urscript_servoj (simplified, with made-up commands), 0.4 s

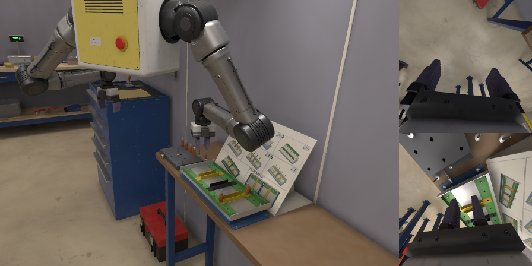R joints 9 33 -57 119 25 -95 18, 276 -136 133, 0 0 -100, 70 -72 0, 26. L joints -26 45 7 126 43 -94 20, 265 411 211, 0 0 -100, 0 -100 0, 94. Torso joints 632. Base. Camera -724 -710 625, 81 48 -35, 52 -85 3
right: servoj([0.1614, 0.5782, -0.9947, 2.0723, 0.4438, -1.6498, 0.3081])
right: rq_move(184)
left: servoj([-0.4625, 0.7834, 0.1267, 2.1955, 0.7533, -1.6483, 0.3485])
left: rq_move(0)
set_torso([0.632])
set_base([0.000, 0.000, 0.0000])

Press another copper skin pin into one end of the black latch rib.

right: servoj([0.3440, 0.3870, -1.0787, 1.8024, 0.4803, -1.6190, 0.0795])
left: servoj([-0.4635, 0.7829, 0.1273, 2.1955, 0.7546, -1.6474, 0.3478])
set_base([0.000, 0.000, -0.0001])
